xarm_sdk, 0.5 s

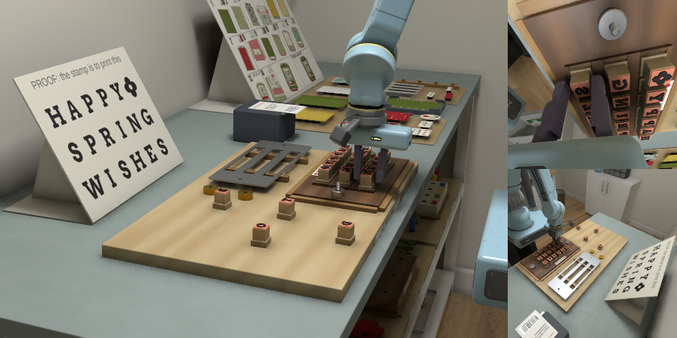R 398 23 883, 1 0 -100, 100 0 1, 27. Camera 135 1246 1287, 34 -89 -31, -93 -36 2
arm.set_servo_cartesian([398.4, 23.3, 882.9, 179.4, 0.0, 89.9])
arm.set_gripper_position(321)

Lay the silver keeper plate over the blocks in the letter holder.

arm.set_servo_cartesian([455.6, 41.5, 908.1, 179.6, 0.0, 105.3])
arm.set_gripper_position(676)
